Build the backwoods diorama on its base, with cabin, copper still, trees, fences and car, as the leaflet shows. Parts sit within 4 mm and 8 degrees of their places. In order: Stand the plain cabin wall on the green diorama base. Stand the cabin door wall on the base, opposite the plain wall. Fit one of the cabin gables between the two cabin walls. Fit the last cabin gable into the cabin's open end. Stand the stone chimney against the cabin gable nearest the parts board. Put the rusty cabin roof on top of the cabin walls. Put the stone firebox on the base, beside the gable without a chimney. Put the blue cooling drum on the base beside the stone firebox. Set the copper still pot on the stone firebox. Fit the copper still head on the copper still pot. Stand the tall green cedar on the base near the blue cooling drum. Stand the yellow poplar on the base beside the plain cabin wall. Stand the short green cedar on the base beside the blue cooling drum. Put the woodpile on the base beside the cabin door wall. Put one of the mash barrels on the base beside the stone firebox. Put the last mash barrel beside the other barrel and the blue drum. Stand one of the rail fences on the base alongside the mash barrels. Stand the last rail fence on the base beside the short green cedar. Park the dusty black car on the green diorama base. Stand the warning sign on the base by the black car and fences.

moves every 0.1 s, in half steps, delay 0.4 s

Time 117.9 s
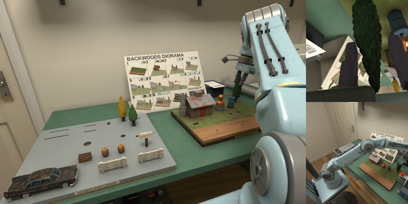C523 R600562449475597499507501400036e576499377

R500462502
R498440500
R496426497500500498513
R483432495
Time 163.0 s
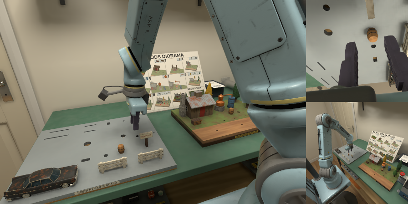C523 R478569364490599496530499405032e514457320

R496512497500500500500
hold
hold
R502500502
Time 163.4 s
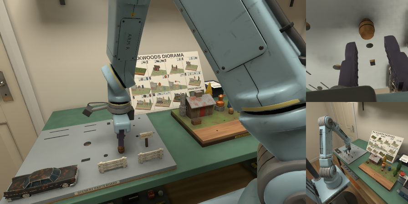C523 R469579359490599496530499405032e504462321

R502504500
R500512498
R500520498
R500530498
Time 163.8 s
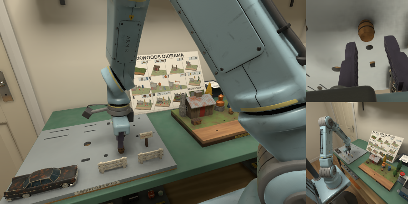C523 R469580359490599496530499405032e503463322

R502528498
R500516498
R500506498
hold
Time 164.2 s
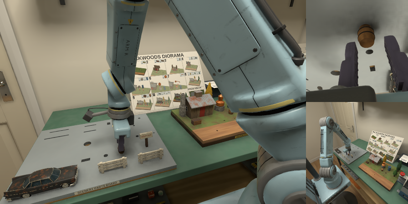C523 R469583359490599496530499405032e502464323

hold
R500500498500500500486
hold
R500500500
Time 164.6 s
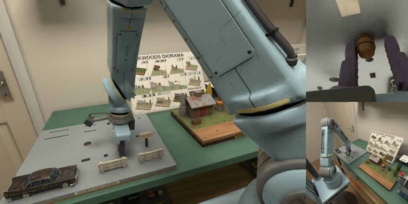C523 R469586358490599496530499405032e500466325

hold
R500500500500502500495
R500500500
R500500500500500500500
hold
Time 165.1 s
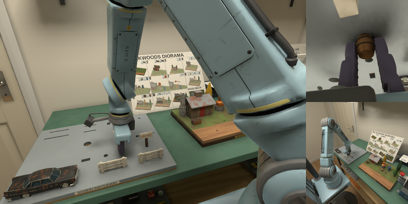C523 R469586358490599496530499405020e500466325

hold
R500484500
R504464501
R515440507
R527424516
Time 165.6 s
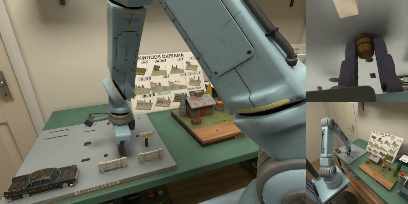C523 R469586358490599496530499405020e500466325

R543420521
R554426527
R569450534
R580476540
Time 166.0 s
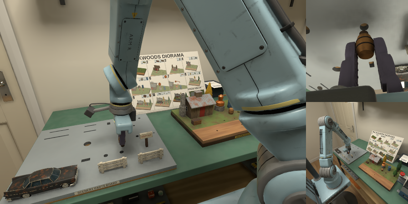C523 R472577359490599496530499405020e504462321

R589492546500498498500
R595498547
R598502548
R598502548500500500500
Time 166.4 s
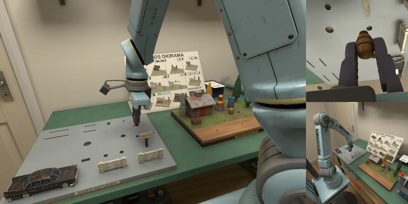C523 R485563366490599496530500405020e517455317

R598500548
R598500548
R598502548500498500500
R600502551
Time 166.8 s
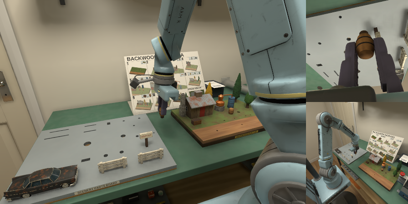C523 R506563376490599496531499405020e525454322

R598500550
R597500548
R598500548
R600502549
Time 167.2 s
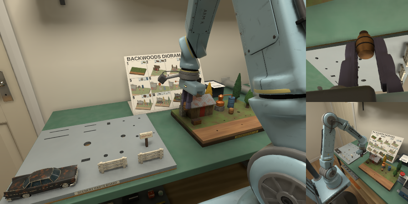C523 R528563387490599496532499405020e532455329

R600502549
R600502551500498498500
R597508548
R595516547
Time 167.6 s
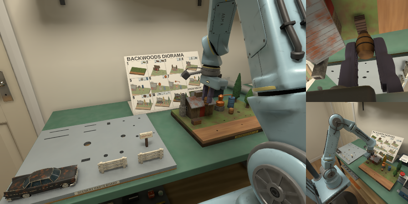C523 R549563398490599496532499405020e539458339

R595524547
R587530542
R571546534
R548560524
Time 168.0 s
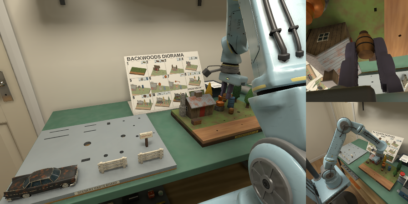C523 R571564409490599496533499406020e547464350

R528556514
R513540507
R502520502
hold
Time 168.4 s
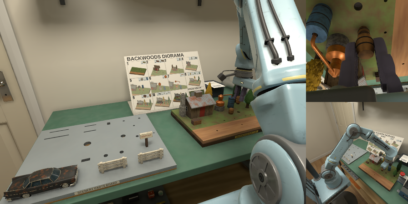C523 R589573418490599496533499406020e558474361

hold
hold
R500504500
R498508498500498502500
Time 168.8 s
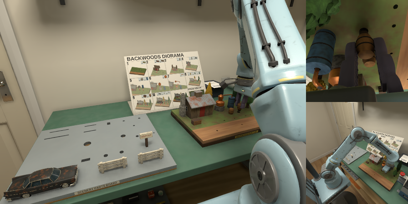C523 R591580419490599496533500406020e561480367

R498510498
R500508500500500500500
hold
R500504500
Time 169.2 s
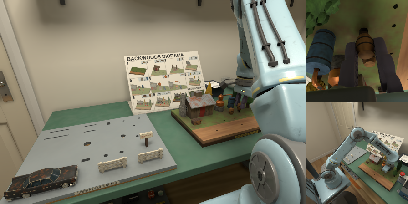C523 R591581419490599496533500406020e561480367

R500506500
R500510500
R500510500
R500508500
